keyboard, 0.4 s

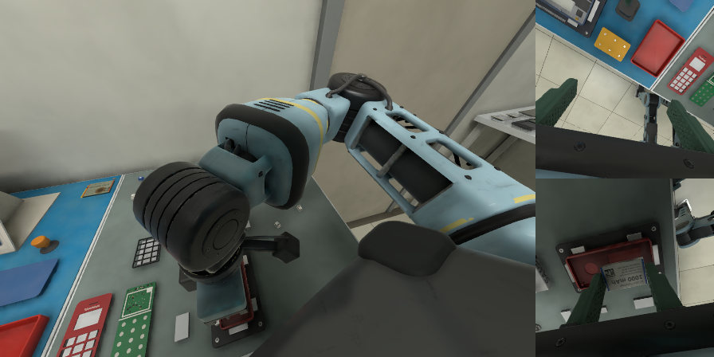R -60 333 94, 0 100 0, 28 0 -96, 49. L -454 196 -68, 0 100 0, 82 0 57, 110. Base. Head -35 43. Camera 409, 0 68 73, 100 0 0

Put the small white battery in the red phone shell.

R> a1 f13 x5
